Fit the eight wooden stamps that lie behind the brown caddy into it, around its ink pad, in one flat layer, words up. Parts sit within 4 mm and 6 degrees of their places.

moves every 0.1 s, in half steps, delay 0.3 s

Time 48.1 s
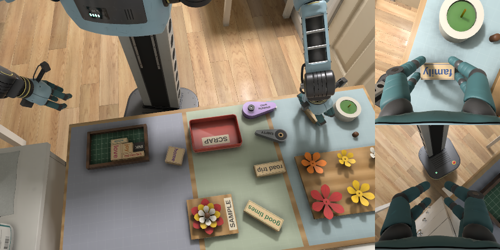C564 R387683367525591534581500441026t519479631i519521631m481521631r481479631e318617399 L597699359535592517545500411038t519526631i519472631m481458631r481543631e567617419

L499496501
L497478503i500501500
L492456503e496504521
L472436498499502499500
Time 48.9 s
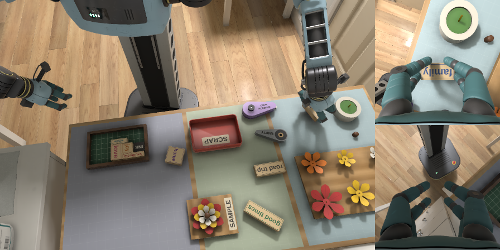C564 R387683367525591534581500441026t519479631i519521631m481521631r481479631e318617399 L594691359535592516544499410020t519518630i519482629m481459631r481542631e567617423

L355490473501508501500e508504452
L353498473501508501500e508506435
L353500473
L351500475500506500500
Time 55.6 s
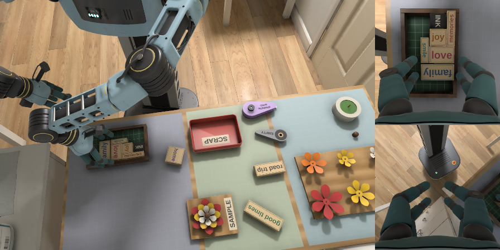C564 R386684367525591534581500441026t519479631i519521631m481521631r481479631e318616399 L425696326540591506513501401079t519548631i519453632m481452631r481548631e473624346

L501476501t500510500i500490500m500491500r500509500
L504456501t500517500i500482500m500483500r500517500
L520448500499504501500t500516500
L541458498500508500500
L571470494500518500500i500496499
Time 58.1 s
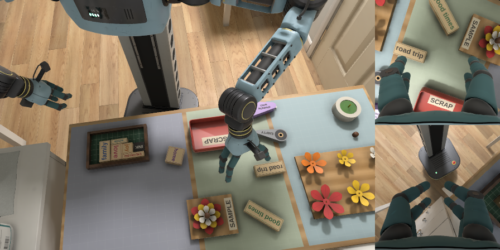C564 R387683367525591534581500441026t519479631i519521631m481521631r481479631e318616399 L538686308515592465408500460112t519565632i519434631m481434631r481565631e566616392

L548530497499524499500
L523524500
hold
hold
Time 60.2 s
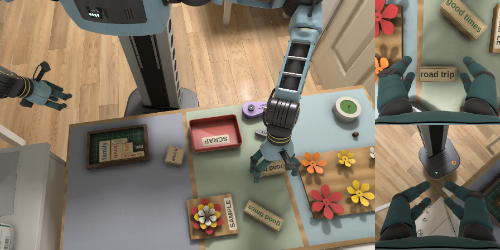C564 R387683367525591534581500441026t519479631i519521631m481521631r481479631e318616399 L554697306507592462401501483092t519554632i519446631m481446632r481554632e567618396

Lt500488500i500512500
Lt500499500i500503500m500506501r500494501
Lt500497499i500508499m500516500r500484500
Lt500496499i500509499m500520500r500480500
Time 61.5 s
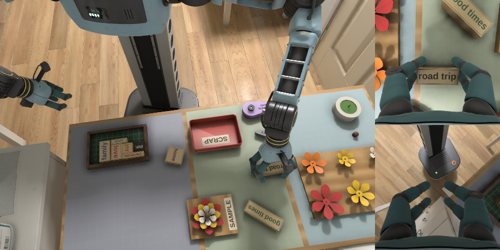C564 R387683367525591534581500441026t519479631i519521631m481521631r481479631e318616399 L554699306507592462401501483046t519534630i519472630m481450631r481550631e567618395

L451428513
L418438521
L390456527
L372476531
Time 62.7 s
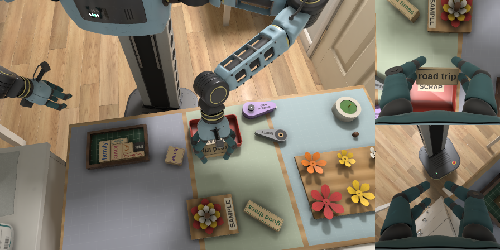C564 R387683367525591534581500441026t519479631i519521631m481521631r481479631e318616399 L505684318507592461401501485046t519534630i519472630m481450631r481550631e562615382

L365498536e407490389
L365498536e394496397
L363498534500502503500e384498407
L365500536e370502418
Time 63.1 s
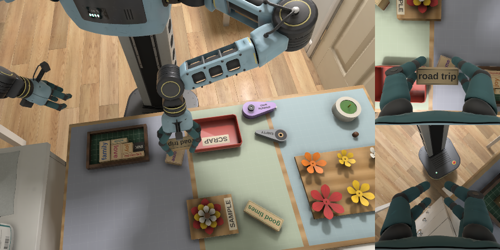C564 R386683367525591534581500441026t519479631i519521631m481521631r481479631e318617399 L481684324506592461401501486046t519534630i519472630m481450631r481550631e549612361

L365500536
L365500536
L366502534
L380508531
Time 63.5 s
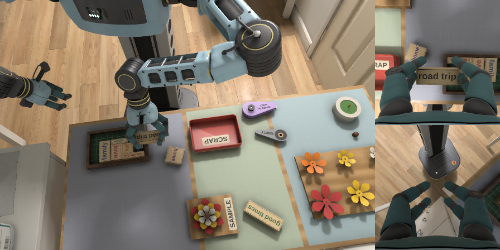C564 R386683367525591534581500441026t519479631i519521631m481521631r481479631e318616399 L456684330506592461401500486046t519534630i519472630m481450631r481550631e526612346

L398516527
L431526519
L458530512499502501500
L483524506
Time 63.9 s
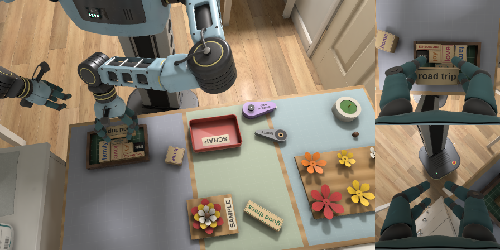C564 R386684367525591534581500441026t519479631i519521631m481521631r481479631e318616399 L434685335506592461401501486046t519534630i519472630m481450631r481550631e503616340

L494512503
hold
hold
hold
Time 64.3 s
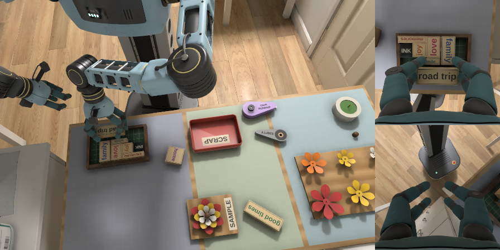C564 R386683367525591534581500441026t519479631i519521631m481521631r481479631e318616399 L429690337506592461401500487046t519534630i519472630m481450631r481550631e497619340

hold
hold
L506500500
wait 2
L503498503
L503498503
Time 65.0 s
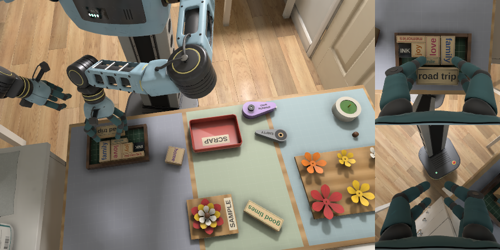C564 R386684367525591534581500441026t519479631i519521631m481521631r481479631e318616399 L429690336505592461401500487046t519534630i519472630m481450631r481550631e498619340

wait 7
L501502501503500500500
L503506500
L504508501503500500500
L504510501
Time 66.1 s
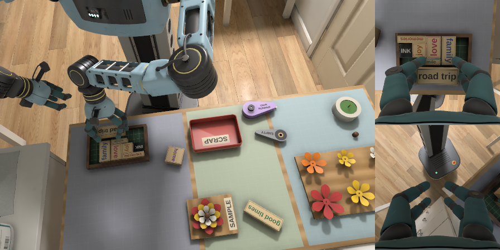C564 R386684367525591534581500441026t519479631i519521631m481521631r481479631e318616399 L429690337505592461401500487046t519534630i519472630m481450631r481550631e498619340

L501512501
L501510499
L503508494
L504508496
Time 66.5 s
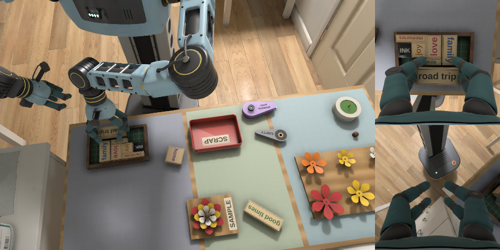C564 R386684367525591534581500441026t519479631i519521631m481521631r481479631e318616399 L429692336505592462401500487046t519534630i519472630m481450631r481550631e498620340

L503510497
L501512501
L500512503
L501512504
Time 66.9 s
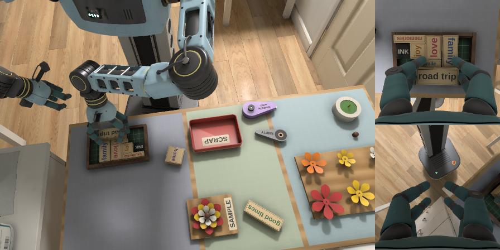C564 R386684367525591534581500441026t519479631i519521631m481521631r481479631e318616399 L429694335505592462401500487046t519534630i519472630m481450631r481550631e498621340

L503512503
L503508503
hold
hold
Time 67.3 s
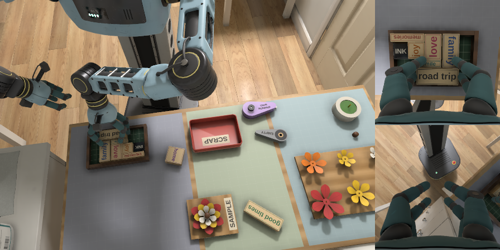C564 R386684367525591534581500441026t519479631i519521631m481521631r481479631e318616399 L429696336505592462401500487046t519534630i519472630m481450631r481550631e497622340

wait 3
Lt500502500i500498500m500516500r500484500
Lt500510502i500487502m500507501r500493501
Lt500520502i500476502m500497501r500503501
Lt500521500i500473500m500493500r500507500
Lm500493500r500507500
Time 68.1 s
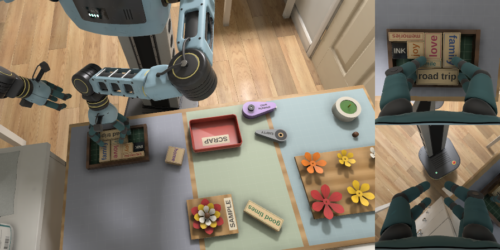C564 R386684367525591534581500441026t519479631i519521631m481521631r481479631e318616399 L429697336505592462401500487047t519534630i519471630m481450631r481550631e497622340

hold
L501500501m500498500
Lt500501500r500501500
hold
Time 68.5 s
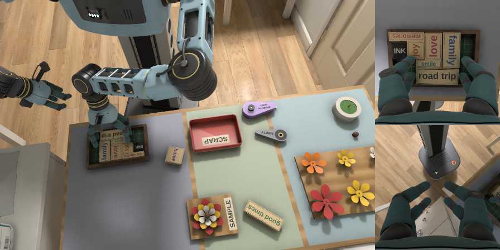C564 R386684367525591534581500441026t519479631i519521631m481521631r481479631e318616399 L429697336505592462401500487094t519556631i519445631m481444631r481556631e497622340

hold
L503476503t500509500i500491500m500491500r500509500
L504456501
L517448494
L532454484499502499500
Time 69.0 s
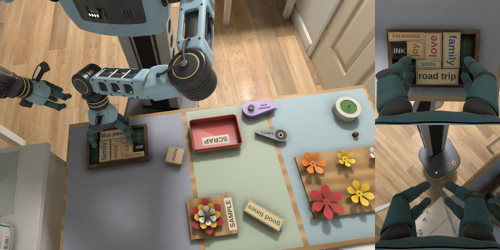C564 R386684367525591534581500441026t519479631i519521631m481521631r481479631e318616399 L429697336505592462401500487098t519557631i519443631m481443631r481558631e497622340

L559466468499508499500
L584478457496512499500
L607488445494516500500
L622494438493520499500e628474535
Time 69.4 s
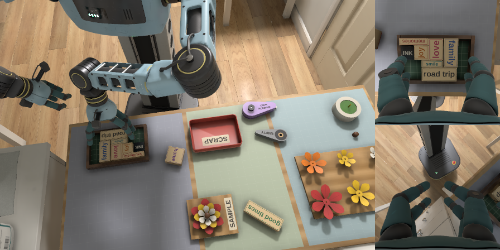C564 R386684367525591534581500441026t519479631i519521631m481521631r481479631e318616399 L433688334505592462401500488112t519566631i519434631m481434631r481566631e504617340

L629496433493522499500
L631498432492522500500
L631500432492520500500
L631498432492520500500
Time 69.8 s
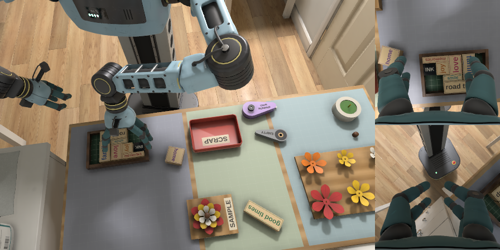C564 R386683367525591534581500441026t519479631i519521631m481521631r481479631e318616399 L451686323501591458400500499112t519566631i519434631m481434631r481567631e527612346

L631498432493520499500
L631498432492522500500
L631498432492522500500
L631498432492522500500
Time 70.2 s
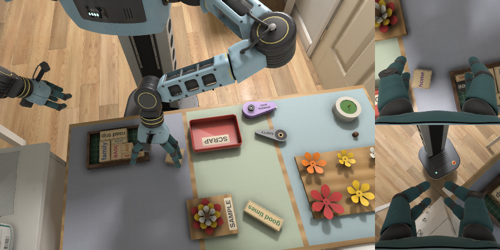C564 R386683367525591534581500441026t519479631i519521631m481521631r481479631e318616399 L474686311495589455401500512112t519566631i519434631m481434631r481567631e548612360

L631498432492522500500
L631498432492522503500
L631498432492522503500
L634498432492522503500
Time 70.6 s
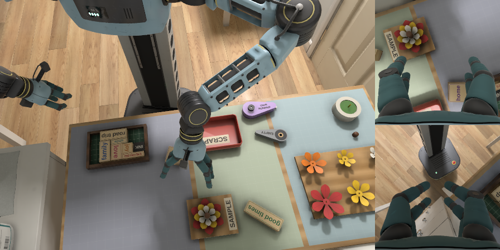C564 R387683367525591534581500441026t519479631i519521631m481521631r481479631e318616399 L497686298488587452403500525112t519566631i519434631m481434631r481567631e558613374

L634498432492522500500
L629500433492522500500
L614506441490520502500
L594514449492518503500
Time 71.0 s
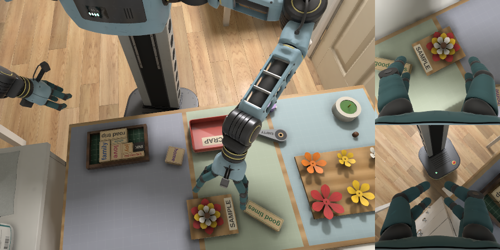C564 R387683367525591534581500441026t519479631i519521631m481521631r481479631e318616399 L520686286479585451408499538112t519566631i519434631m481434631r481567631e561615379

L567524465493514501500
L541530478494510500500
L518524490
L506512497499502499500
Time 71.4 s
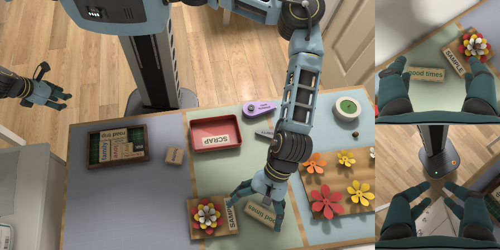C564 R387683367525591534581500441026t519479631i519521631m481521631r481479631e318616399 L539688275471582451413499549112t519566631i519434631m481434631r481567631e559618374

hold
hold
hold
hold
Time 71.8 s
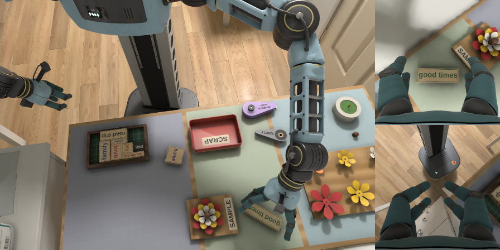C564 R387683367525591534581500441026t519479631i519521631m481521631r481479631e318616399 L543692273470581450415500552112t519566631i519434631m481434631r481567631e557620372

hold
L496498504
hold
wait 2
L499508501500502500500
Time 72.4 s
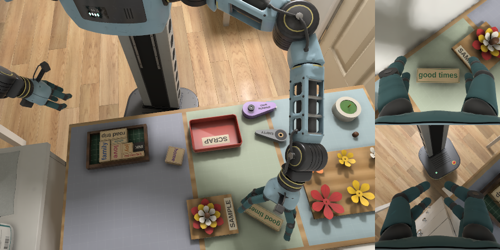C564 R387683367525591534581500441026t519479631i519521631m481521631r481479631e318616399 L543692273470581450415500552112t519566631i519434631m481434631r481567631e557619372

L497518503
L497526503e493508487
L497528503e491504486
L499518501e493502490
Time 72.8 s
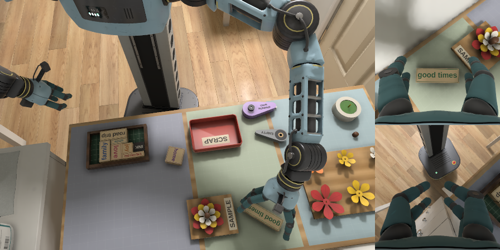C564 R387683367525591534581500441026t519479631i519521631m481521631r481479631e318616399 L543693273470581451415500552112t519566631i519434631m481434631r481567631e557620372

hold
hold
hold
L500502503t500494500i500507500m500506500r500494500
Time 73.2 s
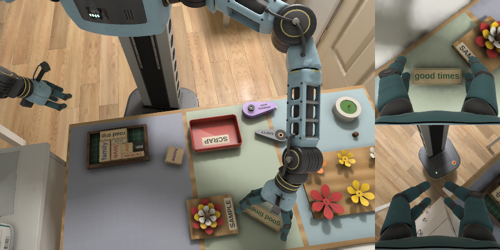C564 R387683367525591534581500441026t519479631i519521631m481521631r481479631e318616399 L543697273470581451415500553112t519566631i519434631m481434631r481567631e556621370

L500504503t500487500i500513500m500512500r500488500
L499504501i500513500
Lt500488500i500512500m500511500r500489500
Lt500488500i500512500m500498500r500502500
Lt500488500i500512500
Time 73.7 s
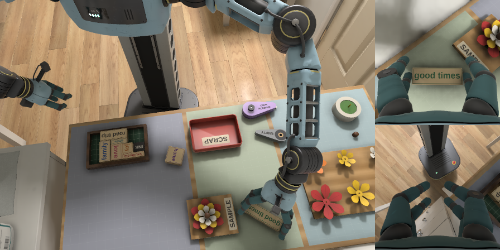C564 R387683367525591534581500441026t519479631i519521631m481521631r481479631e318616399 L543698273470581451415500553095t519555631i519444631m481440631r481560631e556621370

Lt500499500i500503501m500507502r500493502
Lt500500501i500505501m500515503r500485503
Lt500496500i500509500m500521501r500479501
Li500510500
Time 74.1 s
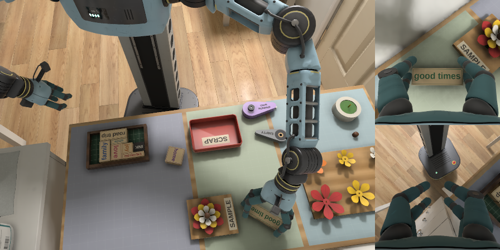C564 R387683367525591534581500441026t519479631i519521631m481521631r481479631e318616399 L543698273470581451415500553073t519545631i519455631m481440631r481560631e556621370

Lm500520501
Lr500481502
Lt500499500
L499492504
L496474504500502500500
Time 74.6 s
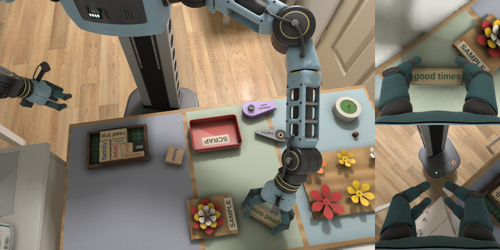C564 R387683367525591534581500441026t519479631i519521631m481521631r481479631e318616399 L543698273470581451415500553060t519540631i519464632m481441630r481559630e556621370

L490452507500504500500
L472432514500508500500
L448426522500514500500
L416438535500518500500
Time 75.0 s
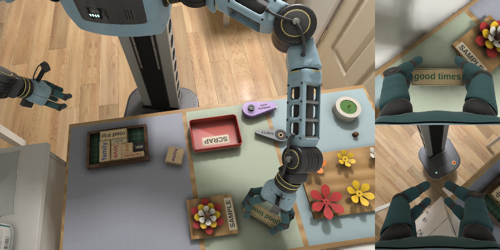C564 R387683367525591534581500441026t519479631i519521631m481521631r481479631e318616399 L542695273469581451415500553059t519539631i519465632m481441630r481559630e557620371

L390458547500522500500
L373478552499524501500
L368490555500526503500
L366496557501526501500
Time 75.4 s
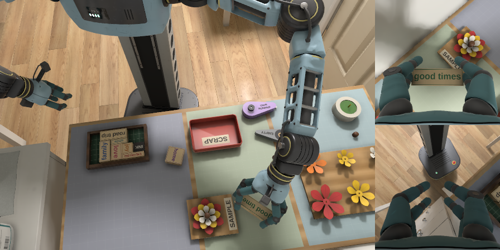C564 R387683367525591534581500441026t519479631i519521631m481521631r481479631e318616399 L530684278465582454421501561059t519539631i519465632m481441630r481559630e560616376

Re500500497 L366498557501524501500e491490486
L365500558501524501500
L366500557501524501500
L365498558501526501500
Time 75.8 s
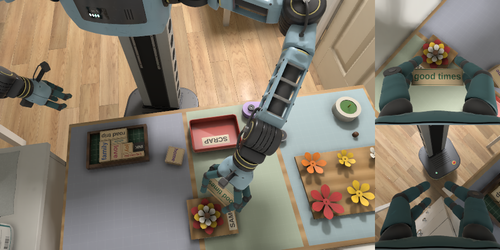C564 R387683367525591534581500441026t519479631i519521631m481521631r481479631e318616399 L506683288458581460431501572059t519539631i519465632m481441630r481559630e560615377

L368498558500526500500
L368498558499526501500e467490451
Re500502500 L369498557499524501500e458486445
L369498557501524501500
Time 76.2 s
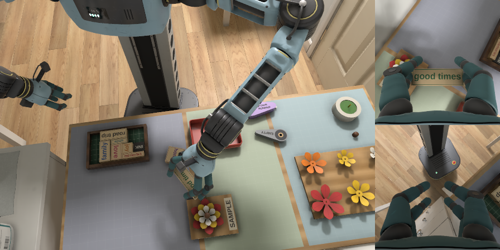C564 R387683367525591534581500441026t519479631i519521631m481521631r481479631e318616399 L483683298453582466442500582059t519539631i519465632m481441630r481559630e557613371

L369500557501524501500
L369498557501524501500
L369498557500524500500e426494436
L369498557500524500500e414492436
